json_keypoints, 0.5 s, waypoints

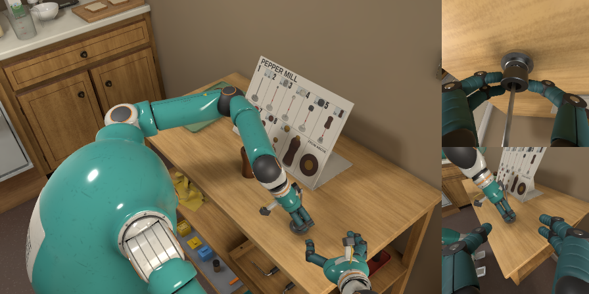R 470 -319 158, 25 89 -37, 96 -27 0, 80, tips 0 -49 146, 12 48 147, -12 48 147. L 497 -140 37, 42 -10 -90, 3 100 -9, 32, tips 0 25 130, 12 -25 131, -12 -23 131. Base. Camera 92 -820 960, 21 74 -64, 94 -33 -8
{"right": {"points": [439.5, -426.5, 202.6, 421.9, -305.7, 158.4, 517.6, -332.8, 158.0], "thumb": [0.0, -49.0, 145.5], "index": [11.5, 47.6, 146.6], "middle": [-11.5, 47.6, 146.6]}, "left": {"points": [446.4, -128.7, 144.9, 497.3, -114.5, 34.1, 495.8, -166.2, 39.0], "thumb": [0.0, 24.9, 129.6], "index": [11.5, -25.5, 130.8], "middle": [-11.5, -22.7, 130.7]}, "base": [0.0, 0.0, 0.000]}

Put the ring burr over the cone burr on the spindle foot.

{"right": {"points": [439.4, -426.5, 202.6, 421.6, -305.6, 158.4, 517.7, -332.9, 158.1], "thumb": [0.0, -49.2, 145.5], "index": [11.5, 48.0, 146.6], "middle": [-11.5, 48.0, 146.6]}, "left": {"points": [446.5, -128.6, 134.0, 497.1, -121.9, 23.9, 496.1, -158.7, 27.4], "thumb": [0.0, 17.4, 126.5], "index": [11.5, -18.1, 128.3], "middle": [-11.5, -18.8, 129.3]}}
